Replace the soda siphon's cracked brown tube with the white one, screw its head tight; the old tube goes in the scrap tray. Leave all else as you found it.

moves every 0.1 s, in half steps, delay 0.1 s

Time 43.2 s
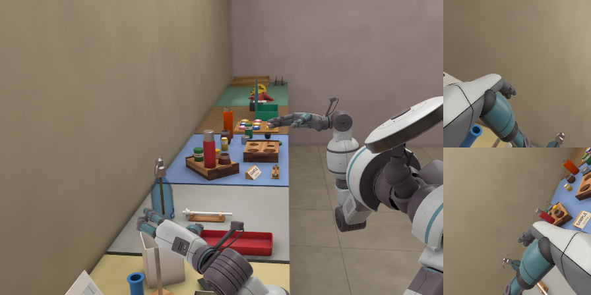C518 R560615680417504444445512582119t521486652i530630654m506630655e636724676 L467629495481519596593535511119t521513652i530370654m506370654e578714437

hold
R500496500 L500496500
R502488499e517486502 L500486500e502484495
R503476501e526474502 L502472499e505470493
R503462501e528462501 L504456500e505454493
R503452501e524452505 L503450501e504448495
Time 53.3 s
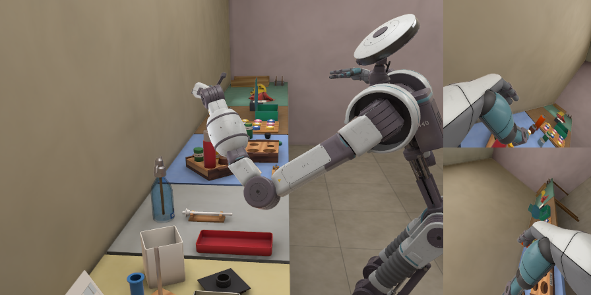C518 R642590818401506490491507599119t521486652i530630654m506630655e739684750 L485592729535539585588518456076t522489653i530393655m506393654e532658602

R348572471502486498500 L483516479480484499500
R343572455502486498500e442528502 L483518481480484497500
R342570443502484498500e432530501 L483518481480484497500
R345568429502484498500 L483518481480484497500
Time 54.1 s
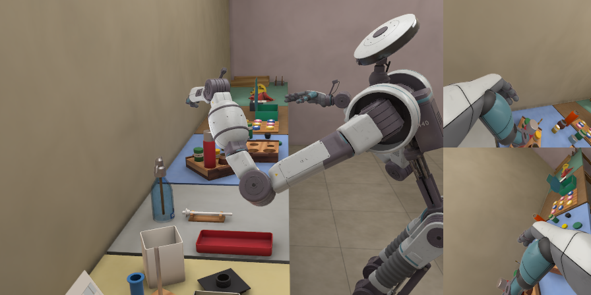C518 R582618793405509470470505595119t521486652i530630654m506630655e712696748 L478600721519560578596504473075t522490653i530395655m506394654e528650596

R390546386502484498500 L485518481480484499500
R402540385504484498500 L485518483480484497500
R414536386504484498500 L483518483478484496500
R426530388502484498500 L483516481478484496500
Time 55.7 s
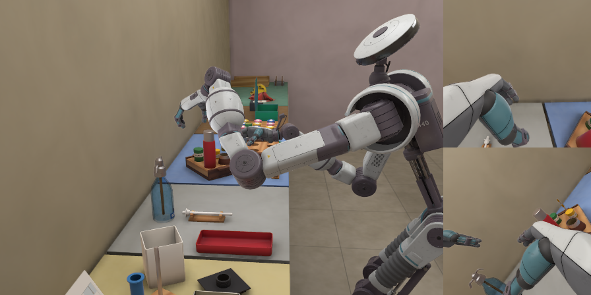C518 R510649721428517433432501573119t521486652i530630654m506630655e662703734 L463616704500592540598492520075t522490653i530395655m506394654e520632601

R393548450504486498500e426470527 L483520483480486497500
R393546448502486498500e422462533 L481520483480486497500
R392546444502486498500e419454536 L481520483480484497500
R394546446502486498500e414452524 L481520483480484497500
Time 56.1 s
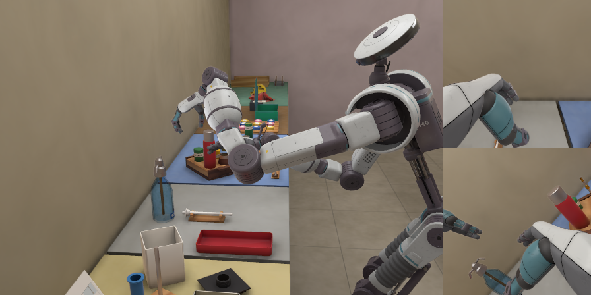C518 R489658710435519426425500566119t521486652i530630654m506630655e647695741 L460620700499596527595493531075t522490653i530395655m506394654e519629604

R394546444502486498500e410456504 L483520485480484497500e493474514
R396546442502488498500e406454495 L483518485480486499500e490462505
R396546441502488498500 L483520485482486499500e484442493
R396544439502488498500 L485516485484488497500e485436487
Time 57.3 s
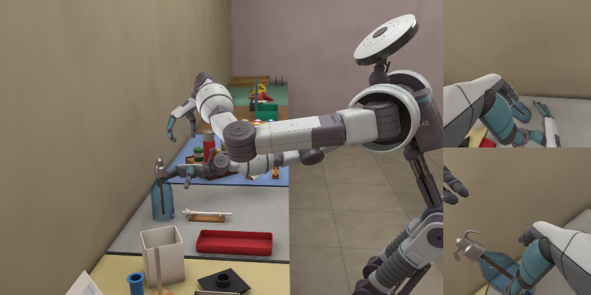C518 R439681680455524414411500546119t521486652i530630654m506630655e599664731 L453628693500600500586500551075t522490653i530395655m506394654e514608603

R490502499502500500500e488488493
hold
R500502502
hold
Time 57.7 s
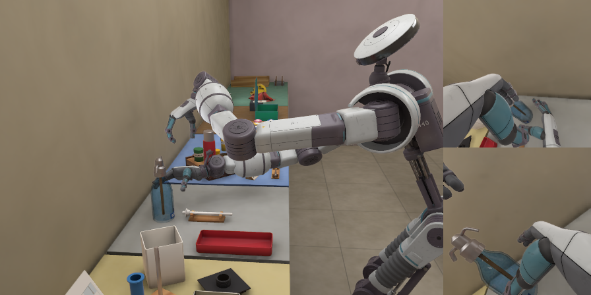C518 R437682679455524414411500546119t521486652i530630654m506630655e597662730 L453629693500600500586500552075t522490653i530395655m506394654e514607603

hold
hold
hold
R503502490
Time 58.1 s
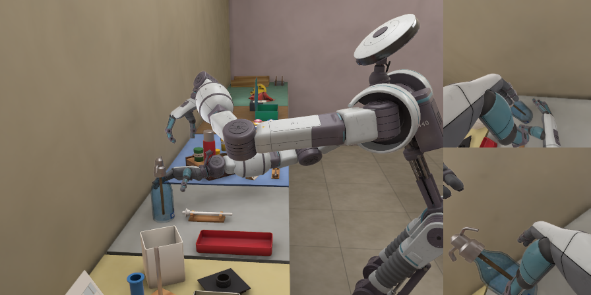C518 R437682679455525414411500546119t521486652i530630654m506630655e597662730 L453629692500600500586500552075t522490653i530395655m506394654e514607603

R506506478e500496506
R499514458e490488499
R490516447e477482482
R478520436e469482456
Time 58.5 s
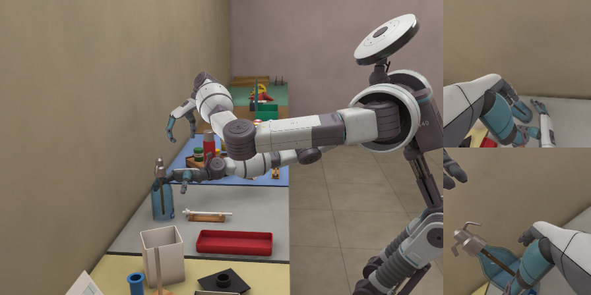C518 R437685672455524414411500546119t521486652i530630654m506630655e595661729 L453629693500600500586500552075t522490653i530395655m506394654e514608603

R472518438e468484440
R474516446e470486438
R479512458e476488448
R484508475e483488463
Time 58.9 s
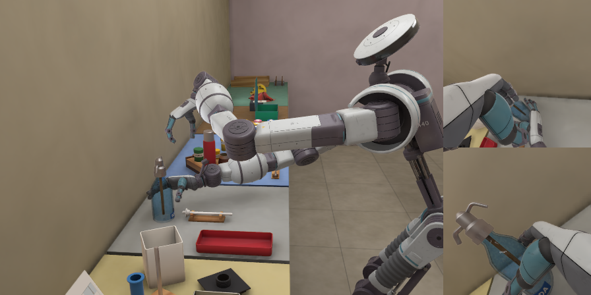C518 R432688661455524414411500546119t521486652i530630654m506630655e590658717 L453629692500600500586500552075t522490653i530395655m506394654e514607603

R489504481e488492475
Re495494490 L500500500
R498502496
R500502502
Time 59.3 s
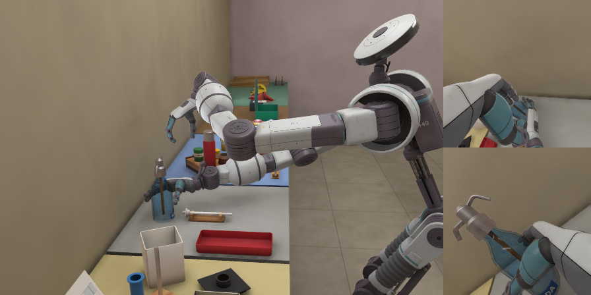C518 R431688659455525414411500546119t521486652i530630654m506630655e588657714 L453628692500600500586500552075t522490653i530395655m506394654e514607603

hold
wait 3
R500500502t500503501i500497501m500497500
R500498502t500506501i500493501m500493500
R502498504t500510501i500490501m500490500e499494510
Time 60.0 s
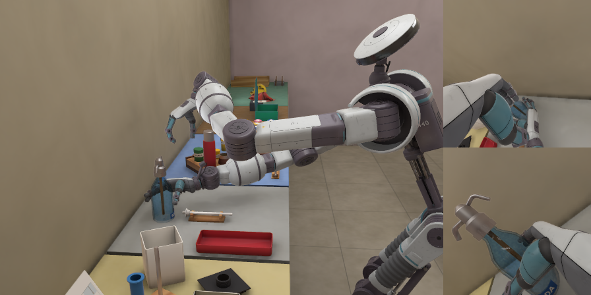C518 R431688659455525414411500546119t521488652i530628654m506629654e588657714 L453629692500600500586500552075t522490653i530395655m506394654e514607603

Rt500511501i500490500m500489500e497494512
Rt500511500i500491500m500489500
Rt500510500i500490500m500489500
Rt500510500i500490500m500489500
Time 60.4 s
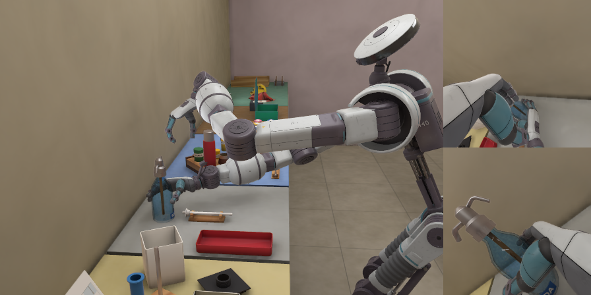C518 R431688660455525414411500546093t522502654i530615655m506615654e588656716 L453629692500600500586500552075t522490653i530395655m506394654e514608603

Rt500510500i500489500m500501500
Rt500506500i500498500m500498500
Rt501522499i500490500m500493499
Rt502537497i500479500m500486499
R500498500t502542495i500475498m500485498
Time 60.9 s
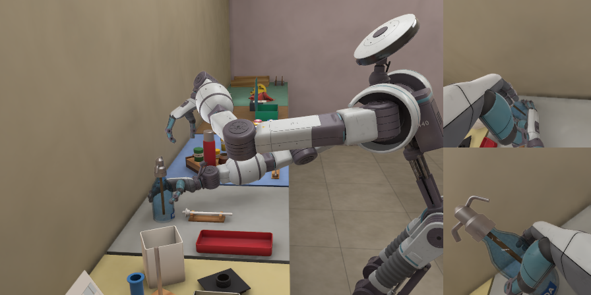C518 R431688659455525414411500546084t521506653i530609655m506612654e588656716 L453629692500600500586500552075t522490653i530395655m506394654e514607603

R500492500t503543494i500473498m500483498
R500486500e495486518
R500478498e494480526
R500474500e494480522
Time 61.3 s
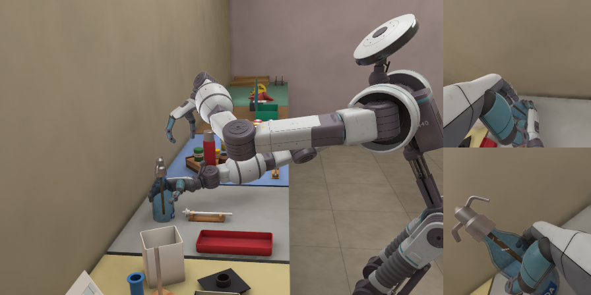C518 R431687659455525414411500546082t519507653i530608655m505611654e588654718 L452629692500600500586500552075t522490653i530395655m506394654e514608603

R502482500e497486514
Re498494506
hold
Rt508541494i499475498m501484498
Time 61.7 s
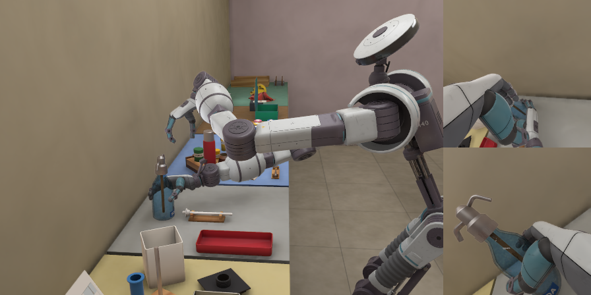C518 R431685659455524414411500546080t518508653i530607655m505610654e587653720 L452629692500600500586500552075t522490653i530395655m506394654e514608603

R500494502500500500500
R503494508500502500500
R509494519500504500500
R517494537500508500500
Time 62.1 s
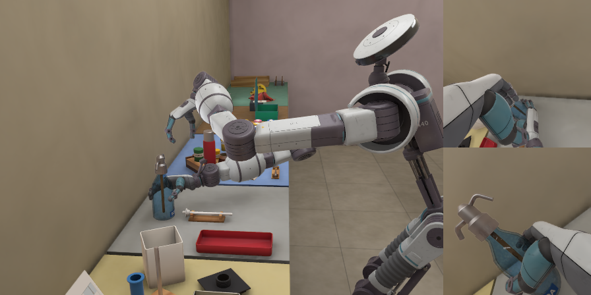C518 R431685661454524415412500548080t520508653i529607654m505610654e588653722 L452629692500600500586500552075t522490653i530395655m506394654e514608603

R526494556500512500500
R541492571502514500500
R553492578502516500500e524442620
R562496581500516498500e532448613
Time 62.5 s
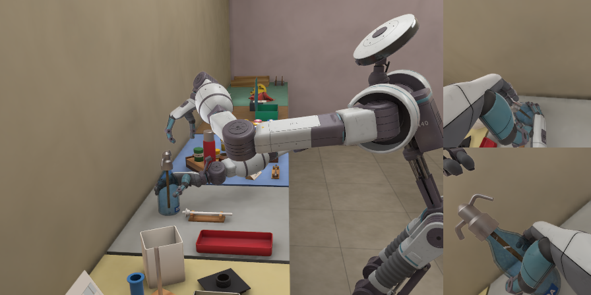C518 R438684674445524420417499556080t520508653i529607654m505610654e592645742 L452629692500600500586500552075t522490653i530395655m506394654e514607603

R569500575500516498500e539460601
R567496567502514500500e540464589
R562496559502512500500
R547500545500508500500
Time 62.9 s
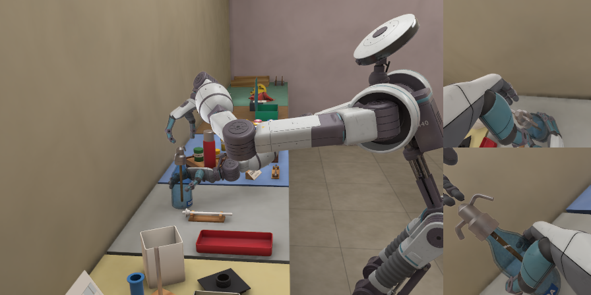C518 R451685688436524427424499566080t520508653i529607654m505610654e600639760 L452629692500600500586500552075t522490653i530395655m506394654e514607603

R534506530500506498500
R517514513
R506516504
R500516502
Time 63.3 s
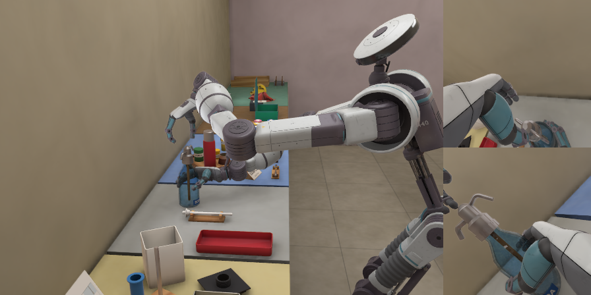C518 R455688693434524429426500568080t521508653i529607655m505610654e604641764 L452629692500600500586500552075t522490653i530395655m506394654e514607603

R502514500
hold
hold
hold
hold
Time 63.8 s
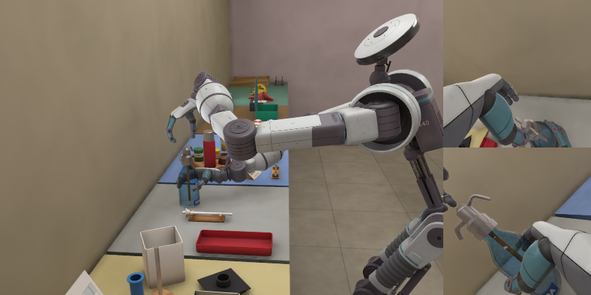C518 R455688693434524429426499567080t523508653i530607655m506610654e604641764 L453629692500600500586500552075t522490653i530395655m506394654e514608603

hold
R500512502 L504510504500504500500e498492494
L507524509500506498500e499490486
R500514502 L509540509500508498500e499498484
L507550509500508500500e501514488
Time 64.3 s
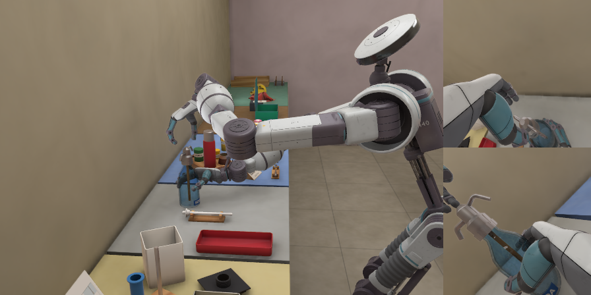C518 R455688693434524429426499567080t523508653i531607655m506610654e604642764 L454633693500600500587500549075t522490653i530395655m506394654e514606601

L506554506e503524490
R500514500 L502552502e502524494
L498548500
L498544500
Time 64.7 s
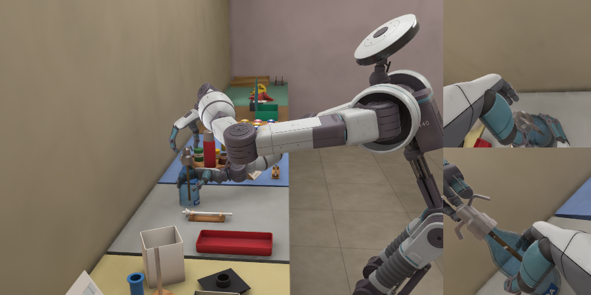C518 R455688693434524429426499567080t523508653i531607655m506610654e604642764 L455643694500600500588500547075t522490653i530395655m506394654e515611600

L498536502
L498524500
L498512500
L498506500
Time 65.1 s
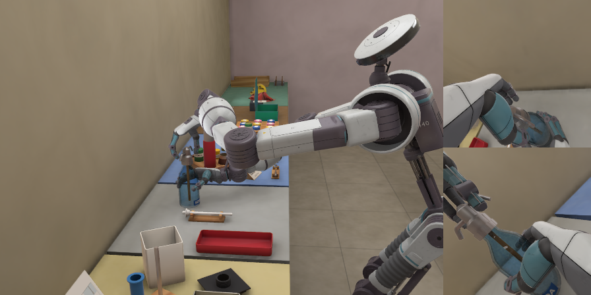C518 R455688693434524429426499567080t523508653i531607655m506610654e604642764 L455648694500600500588500547075t522490653i530395655m506394654e515614599

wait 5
L496502500
hold
hold
hold
Rt502541494 L496502502500492500500
L494504500500480500500
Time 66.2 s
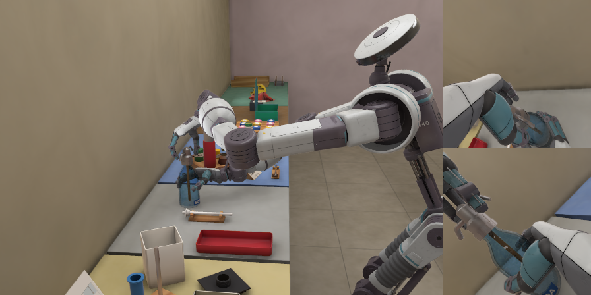C518 R455688693434524429426499567080t523508653i531607655m506610654e604642764 L455648694500600500588500547075t522490653i530395655m506394654e515614600

L494504500500460498500e499490540
L494504500500444498500e494454550
L494502500500434500500e490404555
L494500498498432500500e494380558
